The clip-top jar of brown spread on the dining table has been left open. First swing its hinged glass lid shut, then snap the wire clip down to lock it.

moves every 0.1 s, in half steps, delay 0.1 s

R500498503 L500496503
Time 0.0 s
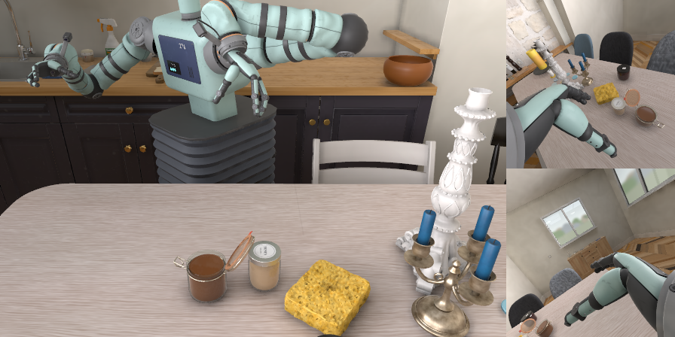C528 R372567502572519434434494426081t513490603i518589604m503590605e348602609 L492568448471590468411487543081t513510603i518411604m503411605e555537482

L500498503
L500500503
L500502500501498501500
L500508497503496503500
L498514496503496503500e498516490
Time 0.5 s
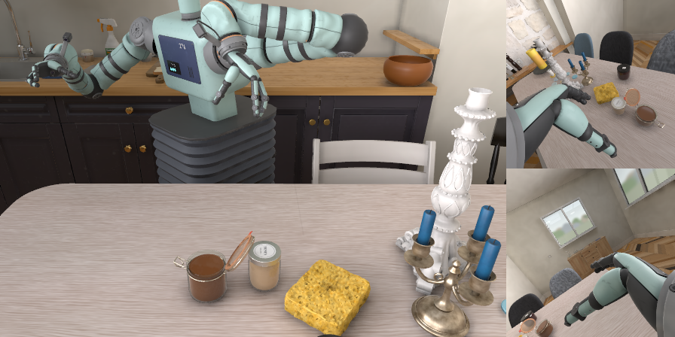C528 R372567502572520434434494426081t513490603i518589604m503590605e348602609 L492569448471591469410486542081t513510603i518411604m503411605e555537482

R501496501 L497516494503496503500e497524486
L497520492504496504500e495524487
L495526490506496505500e495526487
L494530492507494504500e491526483
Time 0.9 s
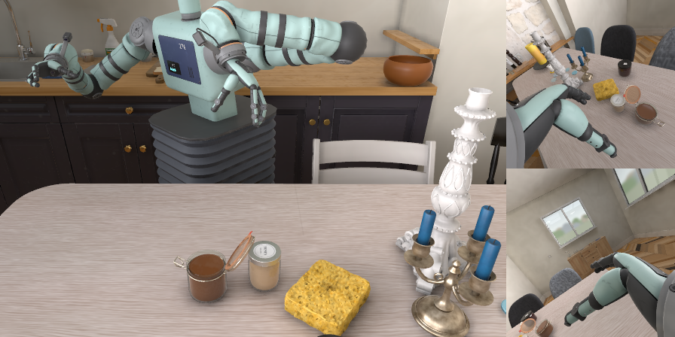C528 R372567502572520434434494426081t513490603i518589604m503590605e348603609 L491573446470591471410482539081t513510603i518411604m503411605e554542480

L488534492507494504500e485528478
L484538491507496504500e484532476
L483540489507496501500e482528475
L479540491507496501500e475530471
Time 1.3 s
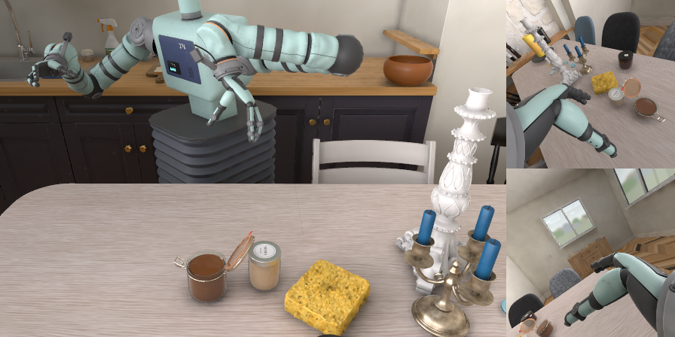C528 R372567502572520434433494426081t513490603i518589604m503590605e348602609 L488581443468591475409478534081t513510603i518411604m503411605e552548476

L474542489507496501500e474528470
L471542489507498498500e471526467
L469542492506500497500e465524464
Re499502499 L466540492504500496500e462522467
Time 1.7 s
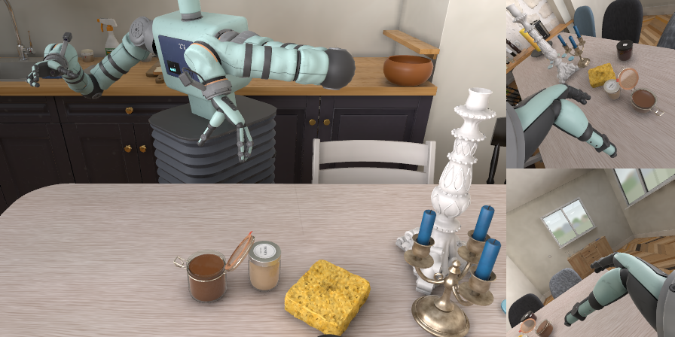C528 R372567502572520434433494426081t513490603i518589604m503590605e348602609 L483592440470593479408476530081t513510603i518411604m503411605e546554469

Re501500501 L466538492503500494500e458518466
L466534492501502493500
L467530494498502490500
L470526491497502489500e455498469
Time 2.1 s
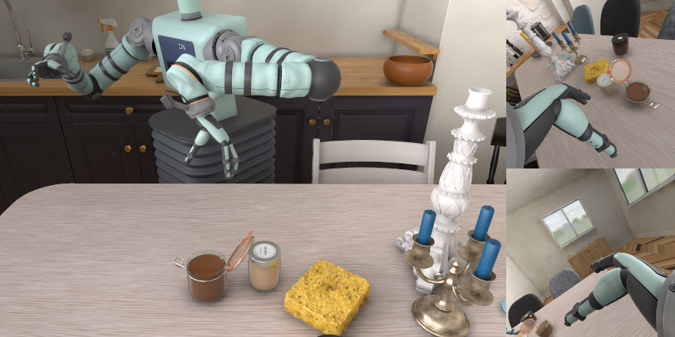C528 R372567502572520434433494426081t513490603i518589604m503590605e348603609 L475601438474595481407480530081t513510603i518411604m503411605e537557462

L473520488495502487500e451490470
L477514487491502486500e454484473
L483510486488502486500e455482477
L487504485488502486500e458478480
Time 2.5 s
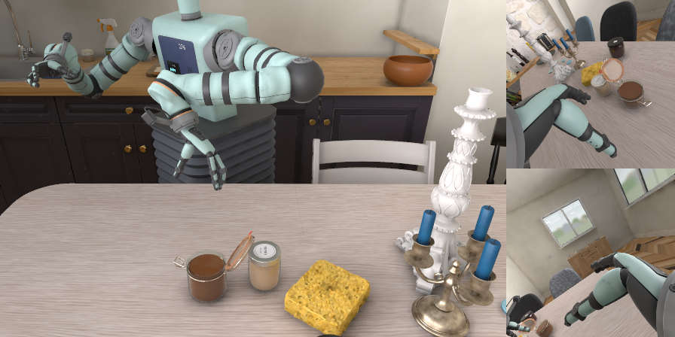C528 R372567502572520434433494426081t513490603i518589604m503590605e348603609 L469606435484596477405492531081t513510603i518411604m503411605e526555455

L492500485488502486500e466478484
L498494482487500485500e468476487
L501490479484500485500e467472488
L504488479484500488500e470470491
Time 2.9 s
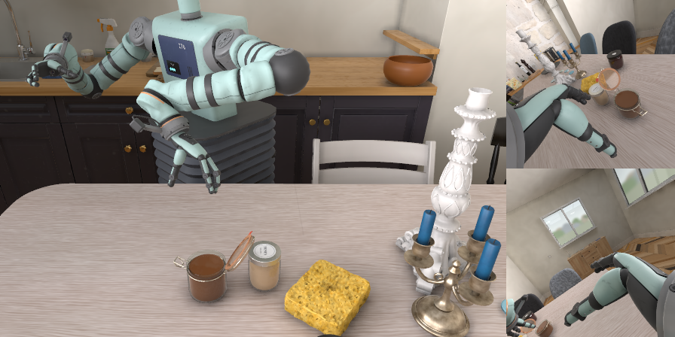C528 R372567502572520434434494426081t513490603i518589604m503590605e348602609 L468607430494595468405505532081t513510603i518411604m503411605e518550452

L508484477484498488500e476470494
L511482480487498488500e482476496
Re503494500 L511482483487498490500e483476498
Re500500500 L512484484487498490500e484478499
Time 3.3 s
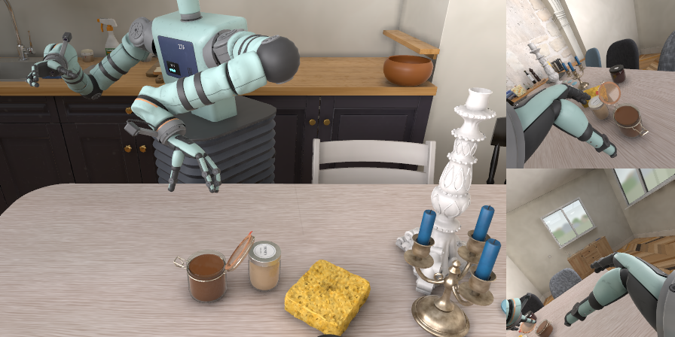C528 R371567502572520434434494426081t513490603i518589604m503590605e348602609 L469604424504590457406518530081t513510603i518411604m503411605e513543451

L512484487488498492500e489480500
L508484488491498495500e492482500
L507488493494498495500
L506490497496500496500
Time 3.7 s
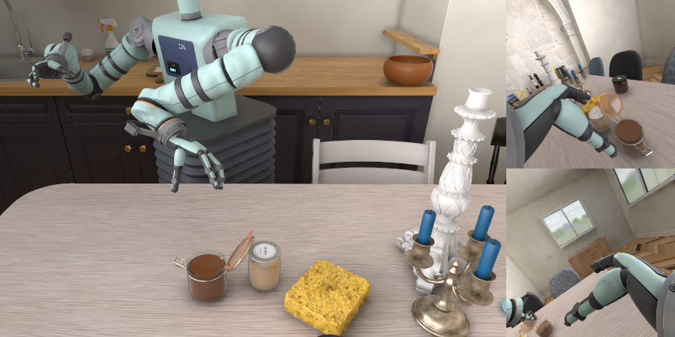C528 R372567502572520434434494426081t513490603i518589604m503590605e348603609 L472601420509586450407526527081t513510603i518411604m503411605e511539451

hold
hold
L501496501
hold
hold
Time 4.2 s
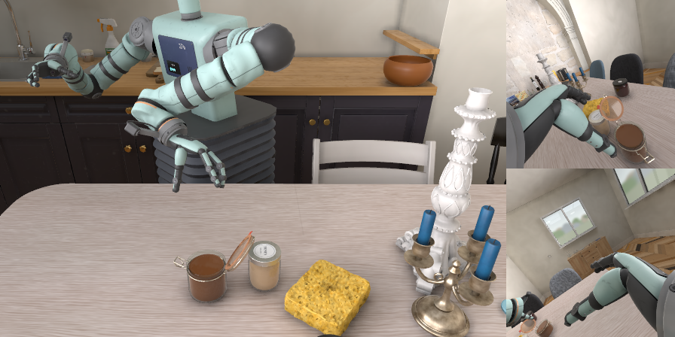C528 R372567502572520434434494426081t513490603i518589604m503590605e348602609 L472600419511585448408528526081t513510603i518411604m503411605e511538451

hold
hold
L502494504
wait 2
L511502488499498501500t500499501i500501501m500502500
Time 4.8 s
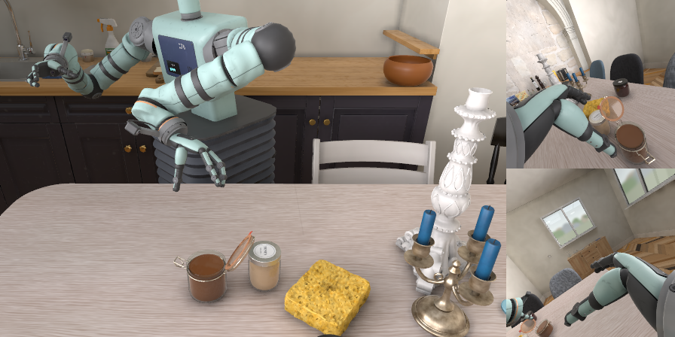C528 R372567502572520434434494426081t513490603i518589604m503590605e348602609 L473600420511585448408528526081t513510603i518411604m503411605e511538451

L526508472t500493501i500507501m500507500
L540514458t500489501i500512501m500512500
L551518449t500486501i500510500m500512500
L558520445t500488500i500506499m500512500
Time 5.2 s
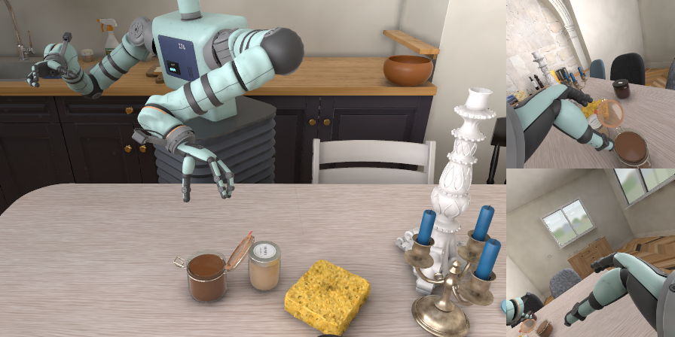C528 R372567502572520434434494426081t513490603i518589604m503590605e348602609 L479603412511585448407527525069t513502605i518421607m503419605e516540452

L559520443500500503500t500495500i500507499m500505500
L559520449t500496500i500503500m500505500
L557518457i500504500
L549520469t500494500i500501500m500502500
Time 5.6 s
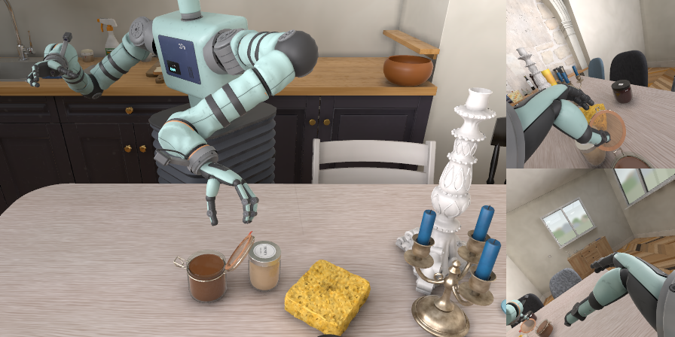C528 R372567502572520434434494426081t513490603i518589604m503590605e348602609 L492608400510585449407526525053t513493605i518428606m503428605e523542455

L538524481t501481498i500510499m500505499
L522526491499500501500t500497500i500502500m500502500
L510526498t500504500i500499500m500499500
L497522503m500498500
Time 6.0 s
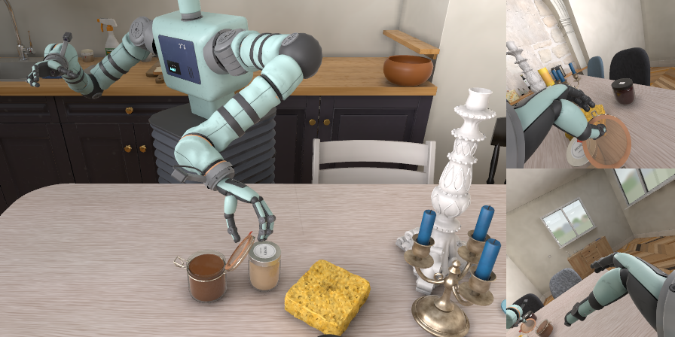C528 R372567502572520434434494426081t513490603i518589604m503590605e348602609 L498614395510585448407526525038t513484604i518433605m504432605e525543456

L486514506m500499500
L475504509
L466496512e474504487
L457490514503500500500t500501500
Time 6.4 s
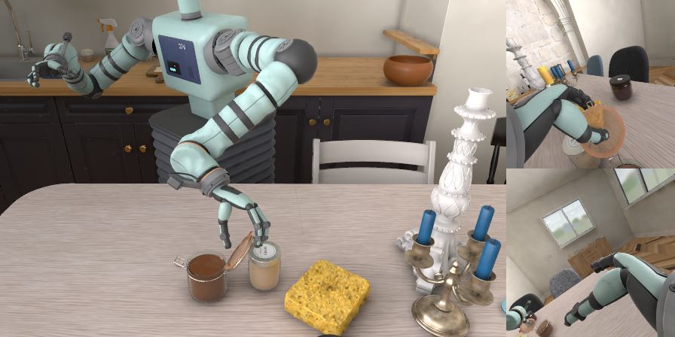C528 R372567502572520434434494426081t513490603i518589604m503590605e348602609 L495618396510585448407526525048t513491605i518429605m503430605e523546454

L452486515506498497500
L448490517505498494500
L445496514504498490500
L450508516504496482500
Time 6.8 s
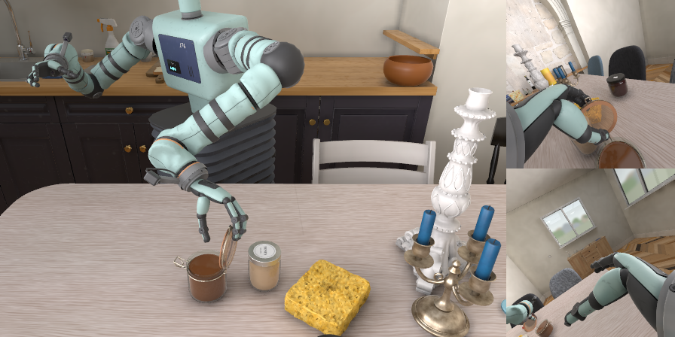C528 R372567502572520434434494426081t513490603i518589604m503590605e349602610 L484616399513586451407528525049t513491605i518430605m503430605e516547451

L452518515504496476500
L454522514505496474500
L457522514505496474500
L459522514502496477500
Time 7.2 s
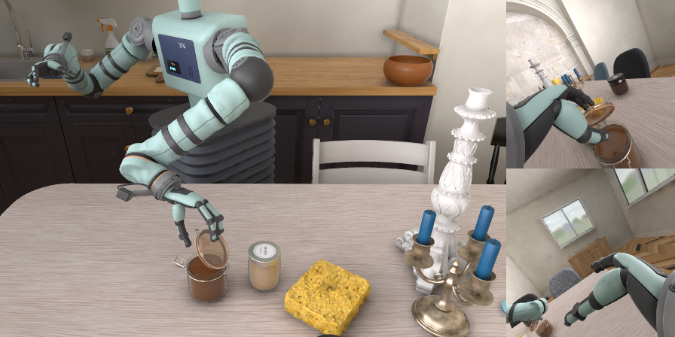C528 R372567502572520434434494426081t513490603i518589604m503590605e349602610 L474621402530584455413543523049t513491605i518430605m503430605e500553447

L458522513501496482500
L458524513501496482500e417524504
L461526512501496482500e415522508
L472528509504496484500e434530512
